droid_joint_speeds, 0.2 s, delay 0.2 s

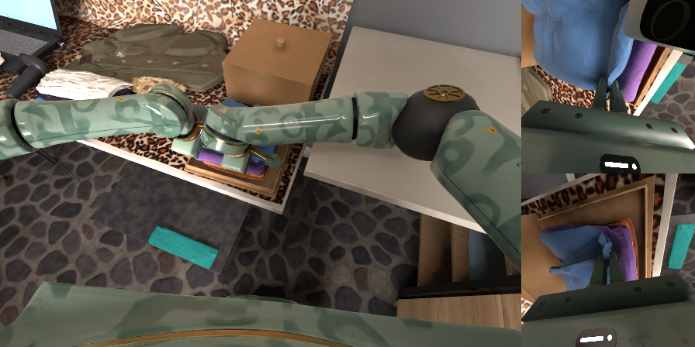R joints 86 -3 -103 83 -158 99 166, 497 66 69, 39 -8 -92, -89 21 -40, 7. L joints 77 45 -90 109 70 -79 -10, 528 179 69, 39 -9 -92, -89 21 -40, 7. Torso joints 261. Base. Head 5 60. Camera 165 6 558, 50 4 -87, 9 -100 0

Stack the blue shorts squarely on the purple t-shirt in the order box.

[0.06, 0.00, 0.02, 0.06, 0.02, 0.06, 0.00, 0.96, 0.03, 0.05, 0.02, 0.08, 0.03, -0.02, 0.02, 0.96, 0.000, 0.000, 0.000, 0.00, 0.00, 0.00]
